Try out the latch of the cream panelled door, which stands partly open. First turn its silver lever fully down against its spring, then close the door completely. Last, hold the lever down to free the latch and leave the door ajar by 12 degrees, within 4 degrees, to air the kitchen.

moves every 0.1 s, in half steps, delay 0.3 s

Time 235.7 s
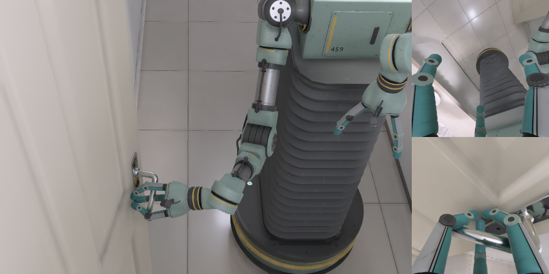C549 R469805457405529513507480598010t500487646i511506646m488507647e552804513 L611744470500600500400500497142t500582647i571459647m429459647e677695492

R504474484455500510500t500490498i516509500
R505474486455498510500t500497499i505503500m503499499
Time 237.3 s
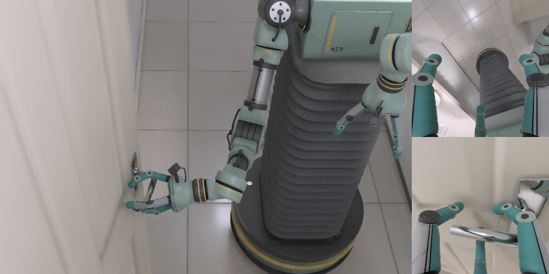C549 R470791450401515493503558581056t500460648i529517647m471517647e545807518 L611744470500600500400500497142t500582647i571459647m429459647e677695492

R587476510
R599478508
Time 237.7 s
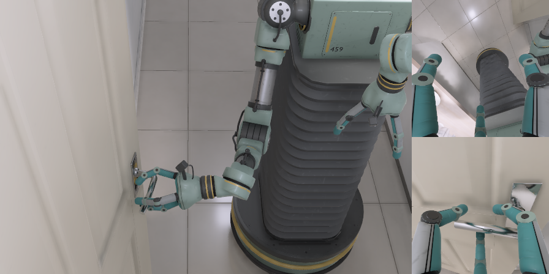C549 R476789451401516493503555583052t500466646i529517647m471517647e550807518 L611744470500600500400500497142t500582647i571459647m429459647e677695492

R606478509
R601480509
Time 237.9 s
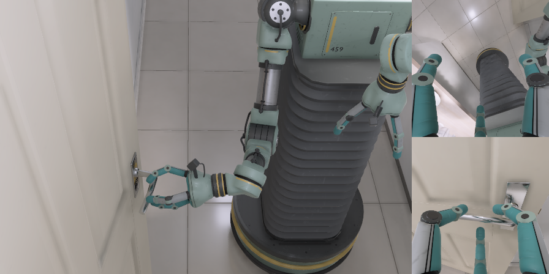C549 R483787451402516493503554584052t500466646i529517647m471517647e557808517 L611744470500600500400500497142t500582647i571459647m429459647e677695492

R589482507
R568486506
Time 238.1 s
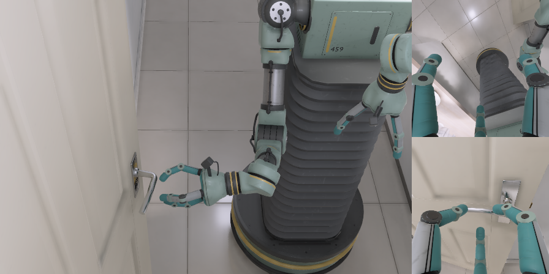C549 R492786452402516493503554584052t500466646i529517647m471517647e563808517 L611744470500600500400500497142t500582647i571459647m429459647e677695492

R547488506
R526492505
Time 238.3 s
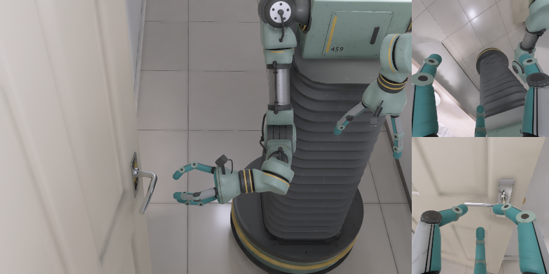C549 R500785452402516493503554584052t500466646i529517647m471517647e570808518 L611744470500600500400500497142t500582647i571459647m429459647e677695492

hold
hold
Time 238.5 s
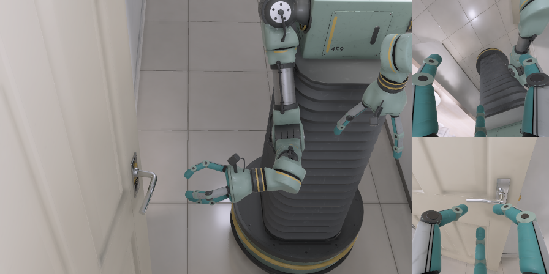C549 R506784453402516493503554584052t500466646i529517647m471517647e575807518 L611744470500600500400500497142t500582647i571459647m429459647e677695492

hold
hold
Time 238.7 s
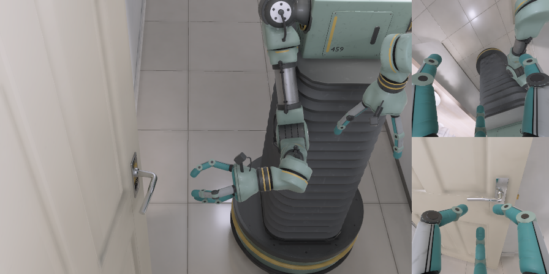C549 R509783453402516493503554584052t500466646i529517647m471517647e578807518 L611744470500600500400500497142t500582647i571459647m429459647e677695492

hold
hold
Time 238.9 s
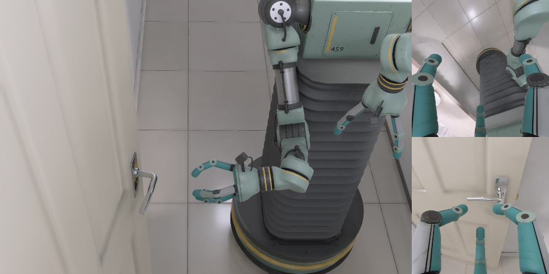C549 R509783453402516493503554584052t500466646i529517647m471517647e578807518 L611744470500600500400500497142t500582647i571459647m429459647e677695492

hold
hold
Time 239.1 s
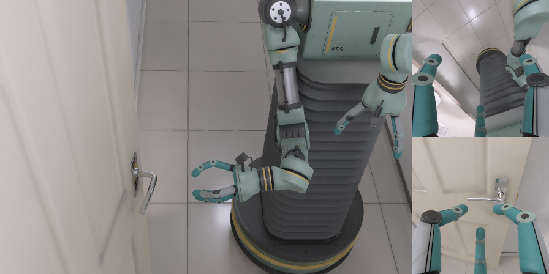C549 R509783453402516494503554584052t500466646i529517647m471517647e578807518 L611744470500600500400500497142t500582647i571459647m429459647e677695492

hold
hold
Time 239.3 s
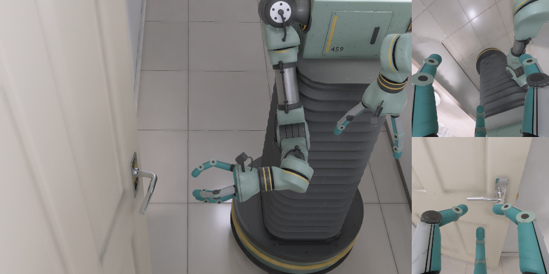C549 R509783453402516494503554584052t500466646i529517647m471517647e578807518 L611744470500600500400500497142t500582647i571459647m429459647e677695492

hold
hold
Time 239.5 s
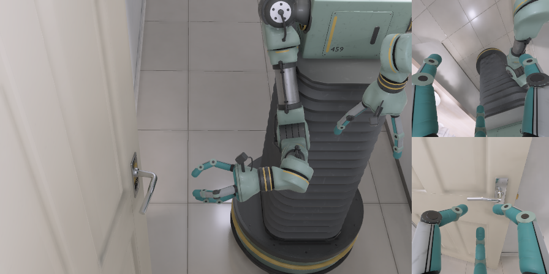C549 R509783453402516494503554584052t500466646i529517647m471517647e578807518 L611744470500600500400500497142t500582647i571459647m429459647e677695492

done
